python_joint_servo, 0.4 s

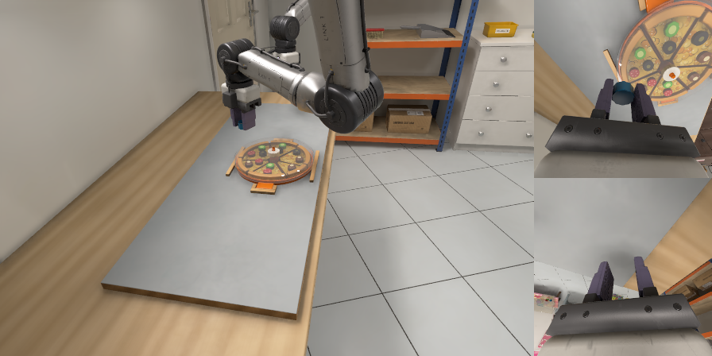R joints -5 69 -51 126 35 -65 18, 208 -341 127, -1 0 -100, 64 -77 0, 35. L joints -16 -8 -34 111 -16 -102 90, 248 -2 124, 0 0 -100, -88 47 0, 30. Torso joints 581. Base. Camera -70 800 495, 26 -80 -54, -96 -27 -6
right.servo_j([-0.084, 1.203, -0.899, 2.196, 0.608, -1.136, 0.323])
right.gripper.move(0.035)
left.servo_j([-0.271, -0.148, -0.599, 1.936, -0.275, -1.780, 1.577])
left.gripper.move(0.030)
torso.move(0.581)
base.move(0.000, 0.000, 0.000)

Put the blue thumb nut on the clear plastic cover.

right.servo_j([-0.084, 1.202, -0.898, 2.196, 0.607, -1.137, 0.323])
left.servo_j([-0.487, -0.137, -0.583, 2.065, -0.375, -1.702, 2.124])
left.gripper.move(0.020)
